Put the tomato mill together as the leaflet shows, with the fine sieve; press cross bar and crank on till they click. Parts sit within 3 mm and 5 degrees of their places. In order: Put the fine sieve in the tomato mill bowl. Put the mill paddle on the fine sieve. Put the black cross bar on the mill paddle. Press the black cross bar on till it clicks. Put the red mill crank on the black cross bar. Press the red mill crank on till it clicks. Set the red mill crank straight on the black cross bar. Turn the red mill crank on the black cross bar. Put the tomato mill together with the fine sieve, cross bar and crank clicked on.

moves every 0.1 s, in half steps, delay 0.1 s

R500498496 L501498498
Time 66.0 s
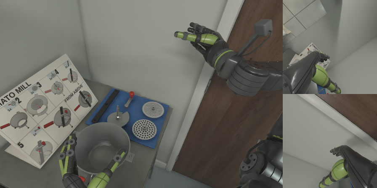C543 R536554375417493555554513583096t515488623i521606624m504606625r487607622l472604602e632567347 L481593302521489597598510480096t515512623i521394624m504394625r487393622l472396602e465657210

Rm500498500
Ri498500500m500481499r500489501l500498501
Ri496500500m500456485r500458494l502476507 L500498496
Ri495500500m502445462r502437467l506446496
Rm502460457r503451448l507440468
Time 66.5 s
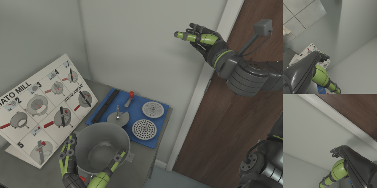C543 R536554375417493555554513583085t515488623i518605624m504571617r487576620l473588608e632567347 L481593302521489597598510480096t515512623i521394624m504394625r487393622l472396602e465657210

Ri498500500m502484470l505463455
Rm501496488l501490465
Rm500499494l500500486
Rm500500495r500500495l500501495
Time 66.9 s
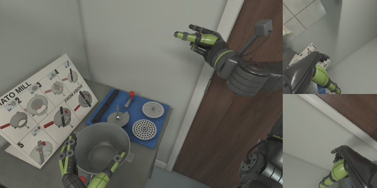C543 R536554375417493555554513583071t515488623i515605624m506544579r490540571l478538564e632567347 L481593302521489597598510480096t515512623i521394624m504394625r487393622l472396602e465657210

R501498498l501501497
R498502499498498499500l501500498
R496510500494496498500l500500499
R491520501489494495500
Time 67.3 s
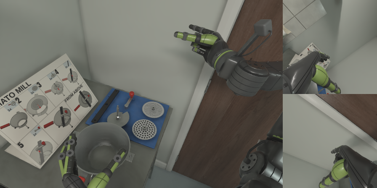C543 R536554375416493555554513583072t515488623i515606624m506544574r490540566l479539560e632568347 L481593302521489597598510480096t515512623i521394624m504394625r487393622l472396602e465657210

R487528501484492496500e502502501
R484538502480490496500e504504500
R481544498475486493500e505508504
R478552495470482494500e503514508
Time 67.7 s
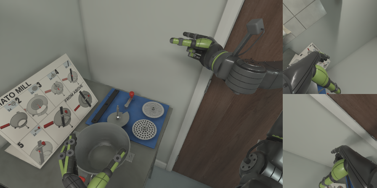C543 R532562376413503549548523585072t515488623i515606624m506544574r490540566l479539560e632569348 L481593302521489597598510480096t515512623i521394624m504394625r487393622l472396602e465657210

R475558492466480494500e505514509
R473562486463478495500e505516509
R472562479458476497500e504518510
R469562471454474500500e504518510
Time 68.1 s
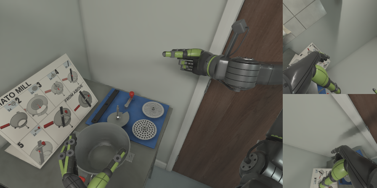C543 R527576374407518532537543582072t515488623i515606624m506544574r490540566l479539560e633573350 L481593302521489597598510480096t515512623i521394624m504394625r487393622l472396602e465657210

R468558463450472505500e503520512
R469552454447472508500e505524513
R469542450443472512500e505526513
R469530445440472518500e501526513
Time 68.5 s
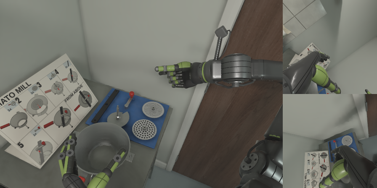C543 R520589365402521505519573565072t515488623i515606624m506544574r490540566l479539560e634577353 L481593302521489597598510480096t515512623i521394624m504394625r487393622l472396602e465657210

R470514444438474524500e504528515
R470498448434478528500e502530516
R470482457432482532500e502532516
R474468469430486536500e499534517
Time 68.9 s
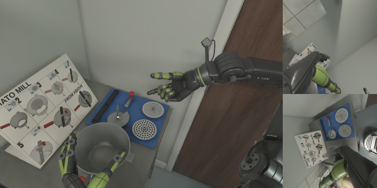C543 R513590353401499483495597524072t515488623i515606624m506544574r490540566l479539560e634583356 L481593302521489597598510480096t515512623i521394624m504394625r487393622l472396602e465657210

R478456486429492539500e502534516
R482448507428500541500e499536517
R485448530426508540500e497536516
R487454555425514538500e497536516
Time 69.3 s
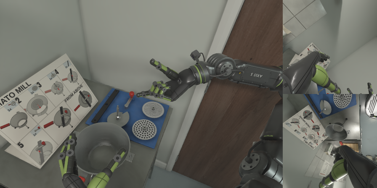C543 R508579352408463491467590472072t515488623i515606624m506544574r490540566l479539560e634589359 L481593302521489597598510480096t515512623i521394624m504394625r487393622l472396602e465657210

R491466577424522535500e496536516
R497482594424528531500e494534515
R502504607424534524500
R506530613425538518500
